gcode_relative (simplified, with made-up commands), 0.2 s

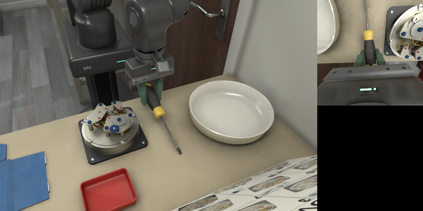R 508 61 45, 4 1 -100, 8 -100 0, 32. Camera 975 -101 485, -68 27 -69, 36 93 1

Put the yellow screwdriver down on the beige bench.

G91 G1 X-2.3 Y0.3 Z-11.4 A-0.6 B1.1 C0.2 S0.5
